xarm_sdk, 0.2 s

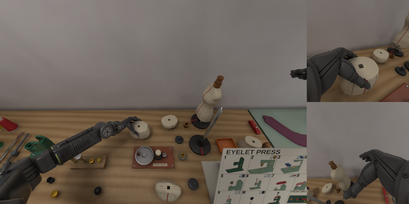R 543 -501 440, 11 80 -59, 99 -14 0, 81, tips 13 -19 99, 17 97 100, 3 98 100, -11 99 98, -24 96 80. L 519 121 96, -1 -74 -67, -100 1 -1, 75, tips 13 6 104, 17 -81 106, 3 -83 105, -11 -84 102, -24 -79 90. Base. Camera 135 5 719, 69 5 -73, 8 -100 0
right.set_servo_cartesian([542.7, -500.7, 440.0, 180.0, -54.1, 81.9])
right.set_gripper_position(850)
right.move_thumb(12.8, -19.3, 98.6)
right.move_index(17.5, 97.5, 100.4)
right.move_middle(3.1, 98.3, 100.4)
right.move_ring(-10.9, 99.0, 97.5)
right.move_little(-23.7, 96.0, 79.7)
left.set_servo_cartesian([519.4, 120.9, 95.7, -179.5, -47.8, -91.2])
left.set_gripper_position(795)
left.move_thumb(13.2, 6.2, 104.5)
left.move_index(17.5, -80.7, 106.1)
left.move_middle(3.3, -82.7, 104.8)
left.move_ring(-10.7, -83.8, 102.3)
left.move_little(-24.0, -79.3, 90.2)
base.move(0.0, 0.0, 0.0)

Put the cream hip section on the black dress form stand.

right.set_servo_cartesian([541.8, -500.7, 440.4, 179.9, -54.1, 81.9])
right.move_index(17.6, 101.0, 98.2)
right.move_ring(-10.8, 99.1, 97.5)
right.move_little(-23.6, 95.6, 80.2)
left.set_servo_cartesian([486.9, 137.7, 156.3, -179.5, -48.2, -90.8])
left.set_gripper_position(641)
left.move_thumb(12.1, -33.7, 104.4)
left.move_index(16.8, -64.4, 107.2)
left.move_middle(4.1, -66.9, 103.8)
left.move_ring(-10.4, -77.7, 103.0)
left.move_little(-22.0, -76.3, 91.2)
base.move(0.0, -0.1, 0.0)
